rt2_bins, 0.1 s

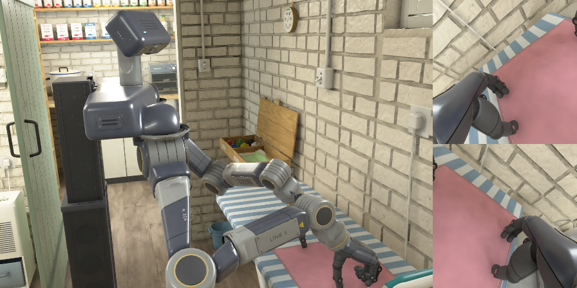R 496 -365 69, 2 3 -100, 100 -2 2, 53, tips 15 13 124, 24 81 125, 6 81 125, -10 40 67, -22 39 60. L 499 -167 68, 1 -3 -100, -100 2 -1, 53, tips 15 -13 124, 24 -81 125, 6 -81 125, -10 -40 66, -21 -39 60. Base. Camera -3 -1128 651, 22 94 -26, 97 -24 -3

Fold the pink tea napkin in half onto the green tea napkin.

0 128 128 127 128 128 128 114 128 128 128 128 128 128 128 128 128 128 128 128 128 128 128 128 128 126 128 128 128 113 128 128 128 128 128 128 128 128 128 128 128 128 128 128 128 128 128 128
